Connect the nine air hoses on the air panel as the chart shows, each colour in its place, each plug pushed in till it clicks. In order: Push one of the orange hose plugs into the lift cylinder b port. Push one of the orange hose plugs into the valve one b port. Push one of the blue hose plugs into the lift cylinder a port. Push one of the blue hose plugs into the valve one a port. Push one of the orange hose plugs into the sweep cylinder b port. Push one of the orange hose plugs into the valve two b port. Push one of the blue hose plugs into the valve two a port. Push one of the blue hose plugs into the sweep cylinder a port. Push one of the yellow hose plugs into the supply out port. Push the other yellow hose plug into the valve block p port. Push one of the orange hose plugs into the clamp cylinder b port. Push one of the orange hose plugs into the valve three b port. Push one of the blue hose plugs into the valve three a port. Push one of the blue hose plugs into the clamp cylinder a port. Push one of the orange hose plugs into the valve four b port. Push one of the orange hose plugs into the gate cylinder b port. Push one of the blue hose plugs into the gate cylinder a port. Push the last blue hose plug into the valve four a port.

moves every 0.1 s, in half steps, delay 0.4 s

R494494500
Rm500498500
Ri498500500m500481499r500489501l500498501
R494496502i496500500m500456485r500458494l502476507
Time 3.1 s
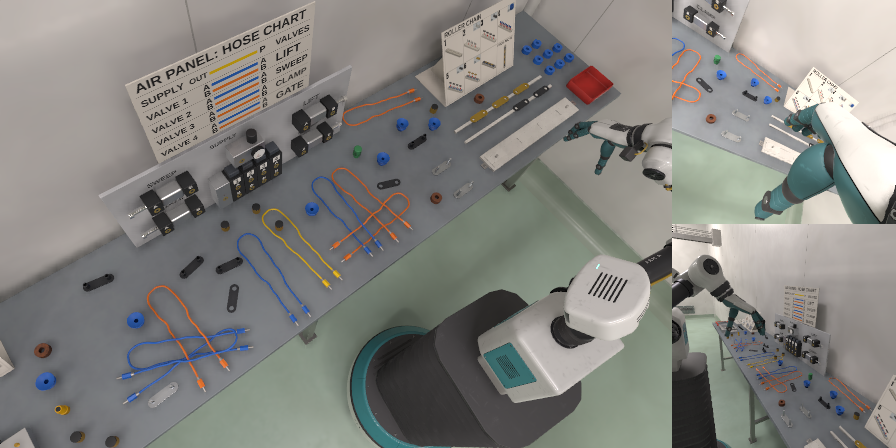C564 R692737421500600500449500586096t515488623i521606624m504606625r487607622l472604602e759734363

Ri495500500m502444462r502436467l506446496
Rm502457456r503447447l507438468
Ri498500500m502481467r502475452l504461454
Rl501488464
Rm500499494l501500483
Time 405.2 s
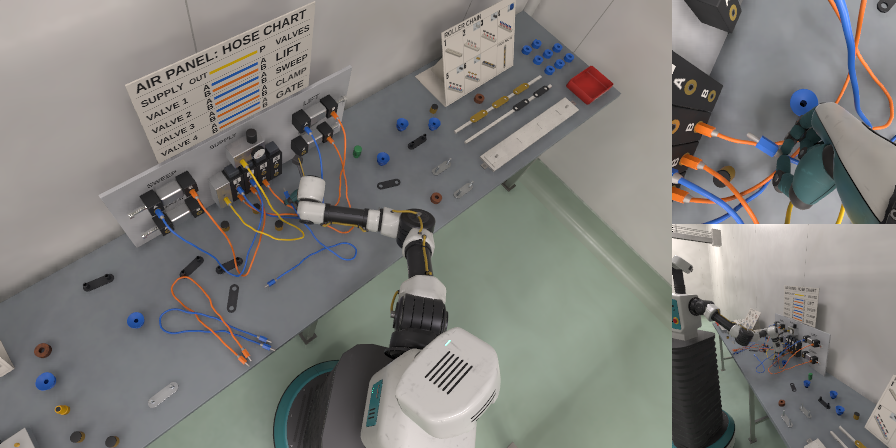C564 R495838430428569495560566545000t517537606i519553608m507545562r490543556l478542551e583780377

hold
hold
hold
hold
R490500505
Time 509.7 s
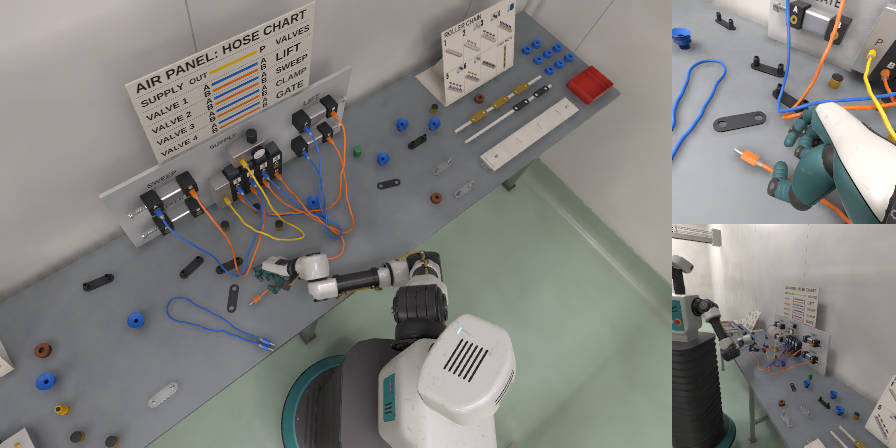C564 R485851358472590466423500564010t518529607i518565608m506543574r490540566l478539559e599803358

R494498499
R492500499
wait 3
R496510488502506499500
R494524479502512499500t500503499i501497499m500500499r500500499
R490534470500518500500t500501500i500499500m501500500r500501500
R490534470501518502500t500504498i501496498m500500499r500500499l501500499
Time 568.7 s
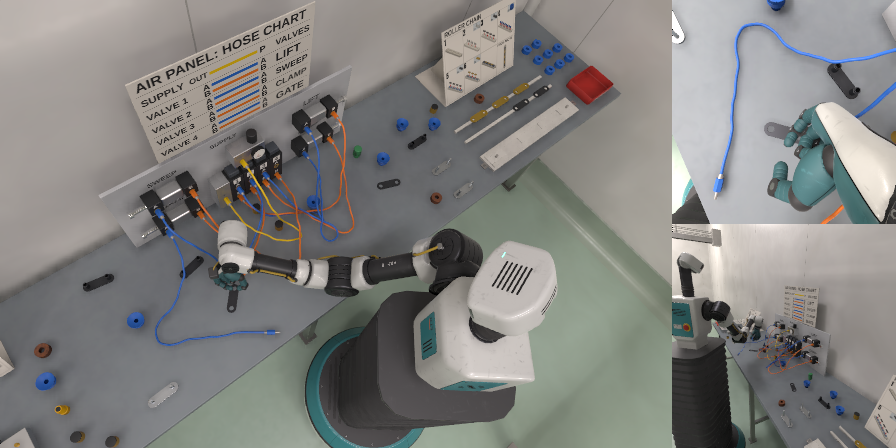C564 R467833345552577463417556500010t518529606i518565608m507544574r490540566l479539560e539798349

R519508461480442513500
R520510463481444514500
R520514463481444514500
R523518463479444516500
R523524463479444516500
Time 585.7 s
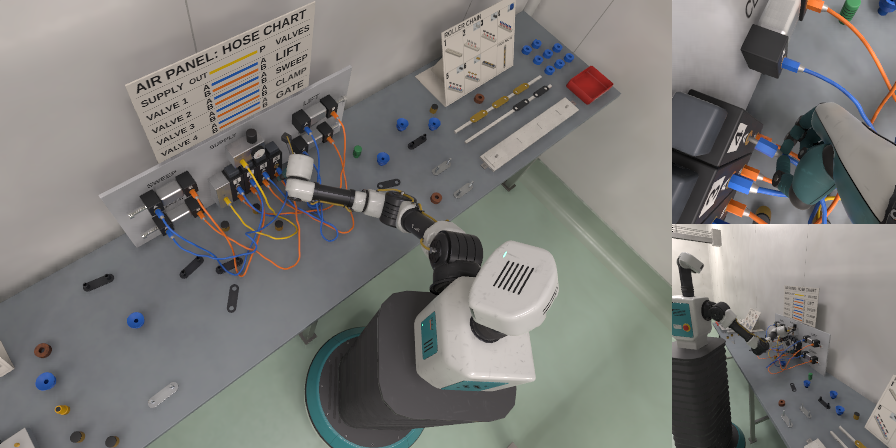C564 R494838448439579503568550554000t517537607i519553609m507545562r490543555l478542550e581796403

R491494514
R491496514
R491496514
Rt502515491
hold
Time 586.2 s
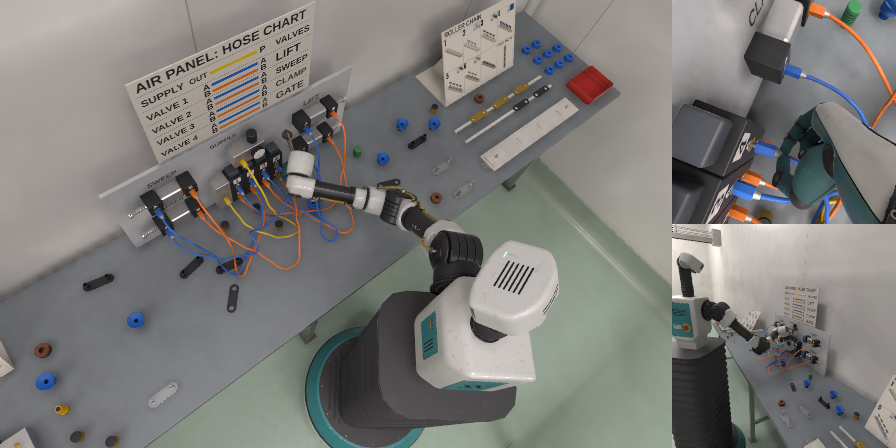C564 R493838450439579503568550554000t517537607i519553608m507545562r490543555l478542550e580795403

R498496507
R500496503
R502496499
R505496496
R505496496
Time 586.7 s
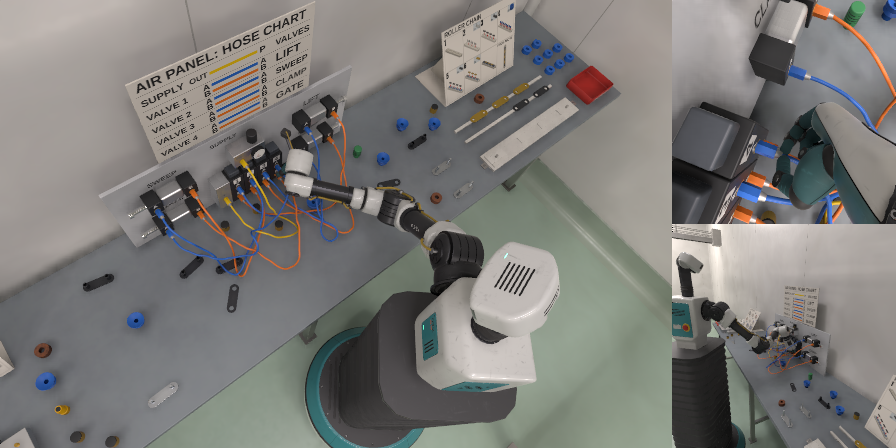C564 R493838451439579503568550554000t517537606i519553608m507545562r490543555l478542550e578795403

R505496496
hold
hold
Rt502513493i502488492m500500501r500500501l500499501
Rt501505496i501498496m500499505r500499502l501498504
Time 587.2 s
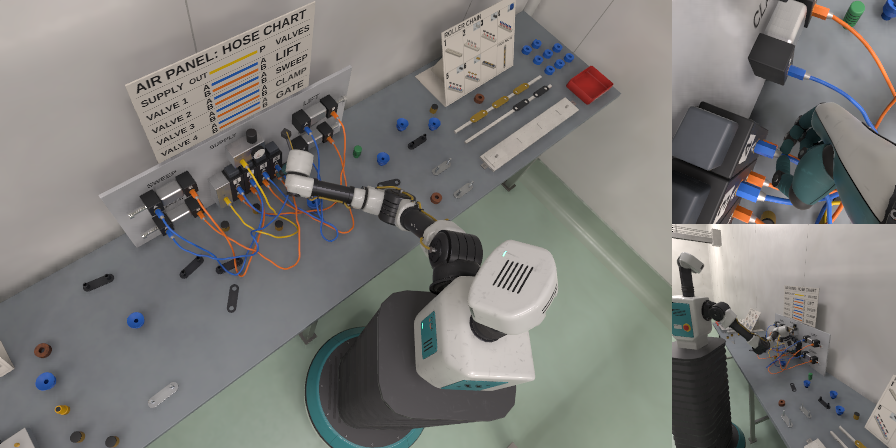C564 R493838451439579503568550554000t517537607i519553608m507545562r490543555l478542550e580795403

Rt501496500i499508499m500499506r500498506l501498507
Rt500492501i498512499m500498508r500498509l501499505
Rt500490502i497512500m500499507
Ri498507501m499500506l500500502
Rt500498499i500502500r500500502
Rt500501499l500500502
R508490497
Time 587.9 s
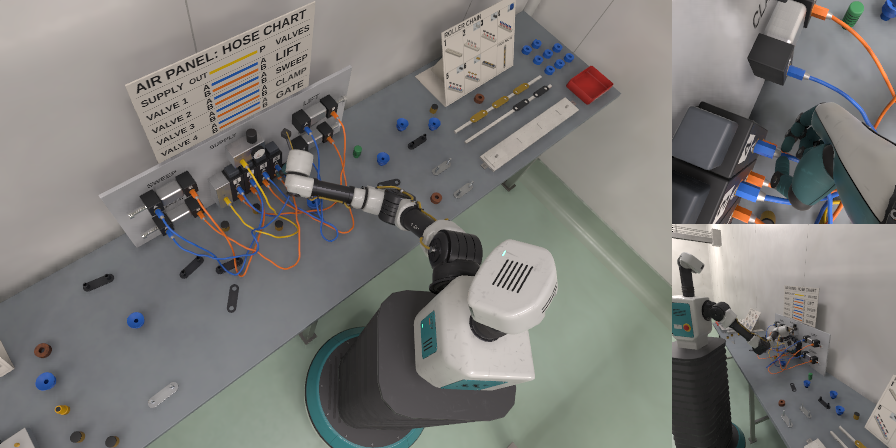C564 R493838451439579504568550554008t518530607i518563607m507543571r490540564l478540557e580795403

R519476496l501500501
R533464488502500499500
R544458472503496498500l501499501
R550460453511488492500
R548464437522476483500
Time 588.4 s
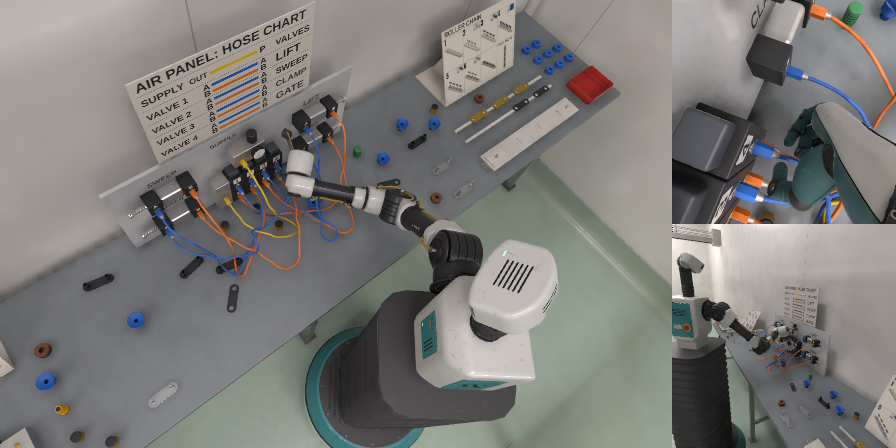C564 R494837450439579504568550554011t518528607i518566608m506543574r490540566l478540559e582794405

R541466422530466477500
R541466405533460478500
R540464390532454479500
R540464380528450484500
R528464374519446488500
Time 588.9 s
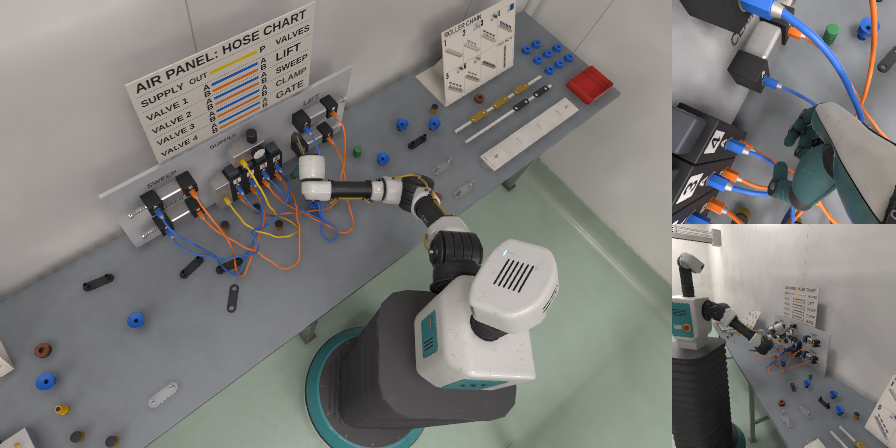C564 R505829442444583506565539565011t518529607i518566608m506543574r490540566l479539560e595790411

R507464372509444496500
R486464374502440499500
R469466381496440501500
R461466387494440502500
R456464393494440505500
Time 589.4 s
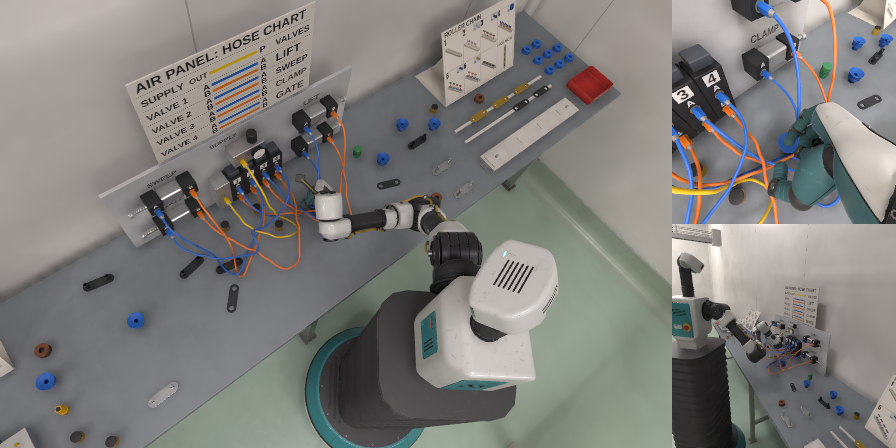C564 R514820412453588502532515594011t518529607i518566608m506543574r490540566l479539560e602805394

R457462395492440506500
R458460397493440508500
R461460397494440509500
R462458399494440509500
R466460403496444511500
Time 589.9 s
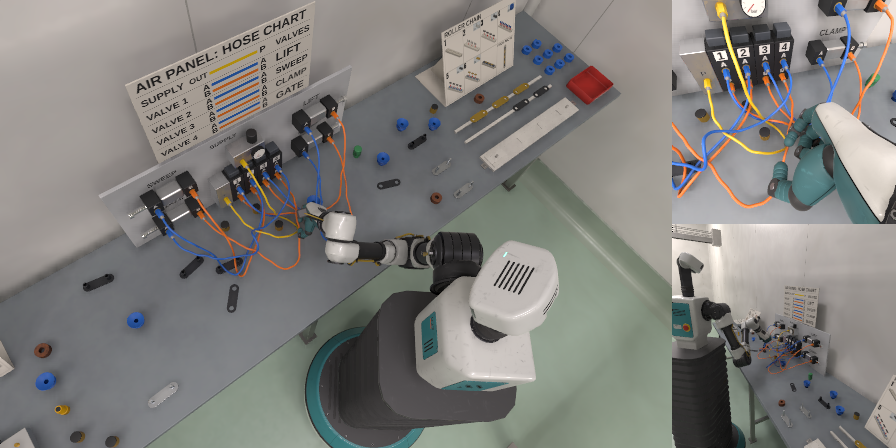C564 R506812385456587476484519597011t518529607i518566608m506543574r490540566l479539560e592818370

R470462413497448510500
R475470424497456510500
R482474439498464507500
R488480457499476506500
R495488476500488503500
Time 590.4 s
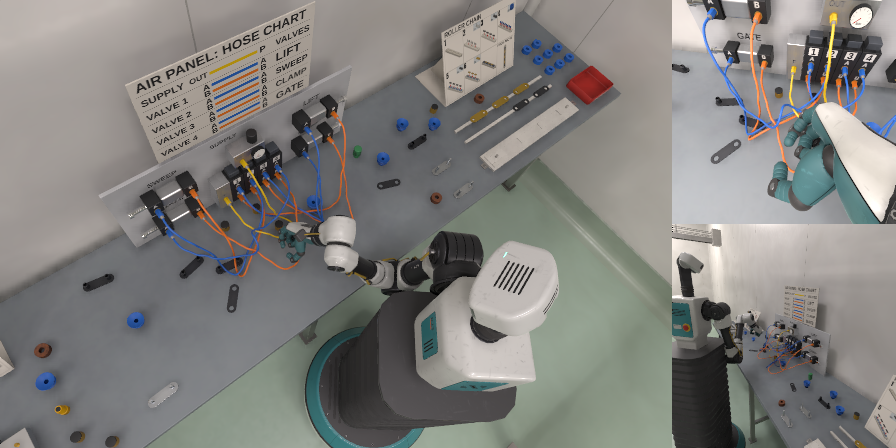C564 R498804363465583456444520580011t518529607i518566608m506543574r490540566l479539560e580819351

hold
hold
hold
hold
hold
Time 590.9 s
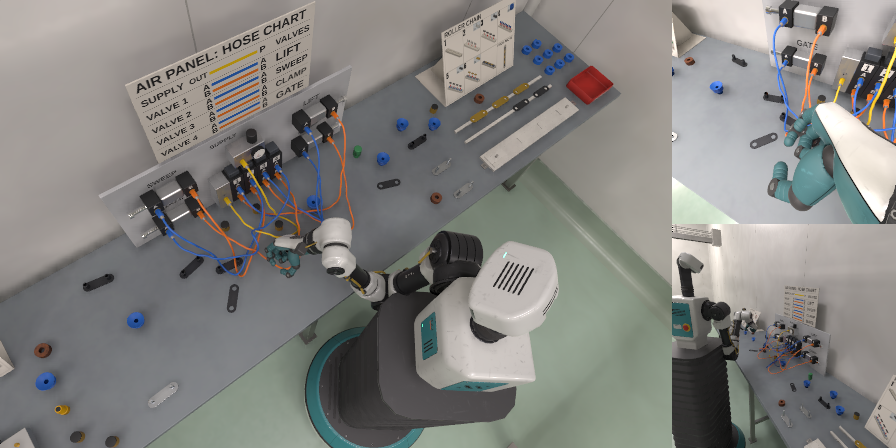C564 R495799352473581448427517566011t518529607i518566608m506543574r490540566l479539560e574818345

hold
hold
hold
hold
hold
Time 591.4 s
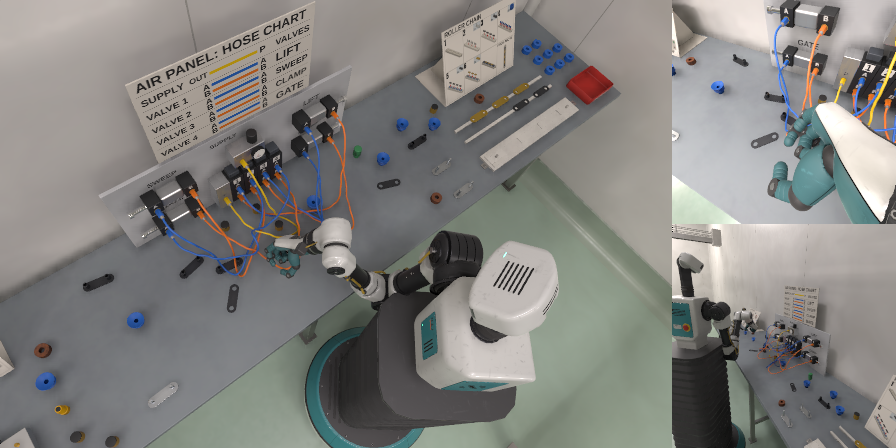C564 R495799352472581448427518566011t518529607i518566608m506543574r490540566l479539560e575819345

hold
hold
hold
hold
hold
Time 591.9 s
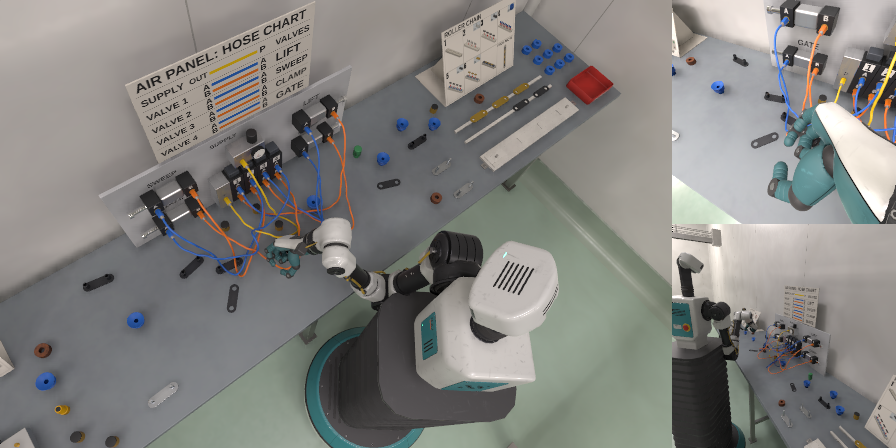C564 R495799352472581448427518566011t518529607i518566608m506543574r490540566l479539560e575819345

done
